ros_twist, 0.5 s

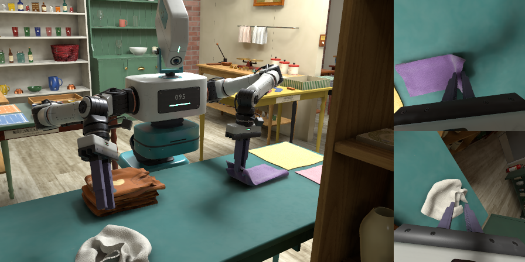R 605 -501 910, 57 -13 -81, 55 -68 49, 30. L 475 54 840, 0 -7 -100, -1 -100 7, 13. Base. Camera 1396 -782 1350, -79 55 -29, 57 82 2

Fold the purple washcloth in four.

right_twist: {linear: {x: 0.000, y: 0.000, z: 0.000}, angular: {x: 0.00, y: 0.00, z: 0.00}}
right_gripper: {position: 0.030}
left_twist: {linear: {x: 0.001, y: 0.076, z: 0.056}, angular: {x: -0.35, y: 0.00, z: 0.00}}
left_gripper: {position: 0.009}
cmd_vel: {linear: {x: 0.000, y: 0.000}, angular: {z: 0.000}}
